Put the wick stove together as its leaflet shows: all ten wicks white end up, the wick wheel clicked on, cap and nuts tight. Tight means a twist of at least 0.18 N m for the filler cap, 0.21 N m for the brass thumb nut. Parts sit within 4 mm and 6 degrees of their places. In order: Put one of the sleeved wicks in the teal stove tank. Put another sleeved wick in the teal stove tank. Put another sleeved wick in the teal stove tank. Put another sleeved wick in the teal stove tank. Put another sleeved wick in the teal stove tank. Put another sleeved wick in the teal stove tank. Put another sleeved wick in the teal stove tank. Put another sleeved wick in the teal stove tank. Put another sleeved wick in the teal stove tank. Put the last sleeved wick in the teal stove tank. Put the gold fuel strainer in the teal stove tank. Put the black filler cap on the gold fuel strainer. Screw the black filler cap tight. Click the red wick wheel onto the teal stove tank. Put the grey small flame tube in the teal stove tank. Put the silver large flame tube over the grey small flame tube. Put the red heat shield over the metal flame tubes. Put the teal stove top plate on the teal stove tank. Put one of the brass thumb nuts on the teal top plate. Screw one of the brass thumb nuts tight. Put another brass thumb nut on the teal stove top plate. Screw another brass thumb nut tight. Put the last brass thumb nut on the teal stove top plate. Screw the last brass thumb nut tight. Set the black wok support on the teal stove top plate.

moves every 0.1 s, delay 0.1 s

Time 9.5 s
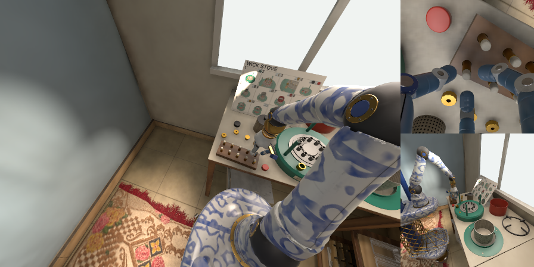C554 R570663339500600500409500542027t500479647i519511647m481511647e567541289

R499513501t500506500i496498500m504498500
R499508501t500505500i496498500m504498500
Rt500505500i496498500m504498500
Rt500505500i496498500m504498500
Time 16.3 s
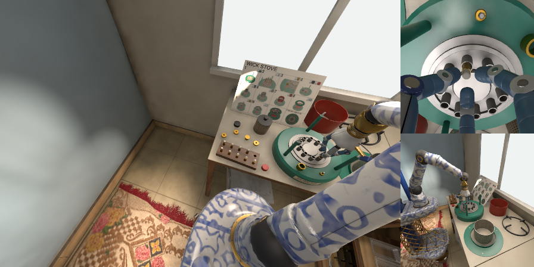C554 R637641329500600500407500537024t500480647i518510647m483510647e588545278

R481461494500505500500
R470469490500505500500
R461480486500505500500
R456491484499505501500
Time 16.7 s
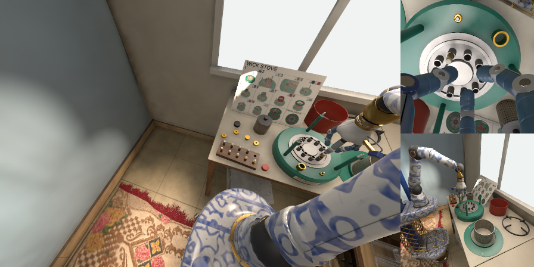C554 R628628325501600501410501543025t500479646i518510647m482511647e579539273

R453499485499505501500
R452503489499505501500
R450504494499506501500
R450505501499506501500
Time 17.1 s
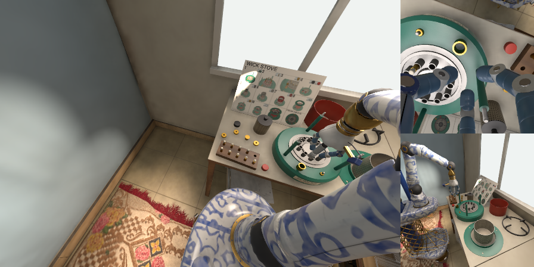C554 R604627319501600500414501552026t500479646i518510647m482511647e559531263

R451505506500505501500
R451505512500505501500
R452506516500505501500
R456514518499505501500
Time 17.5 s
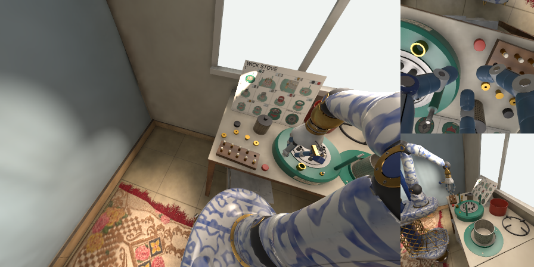C554 R582628322501600500419501558026t500479646i518510647m482511647e550530260

R460523518500505501500
R468534516500505501500
R476541512500505501500
R485544508500505501500
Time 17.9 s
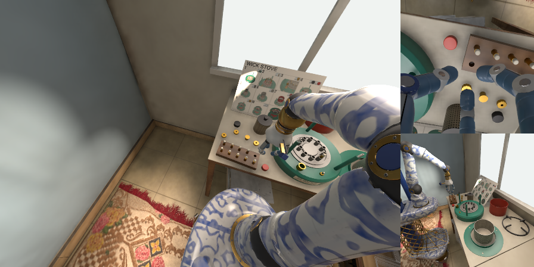C554 R568641328501600499423501564026t500479646i518510647m482511647e555531268

R491542505501505501500
R495535504
R498529503
R499521502
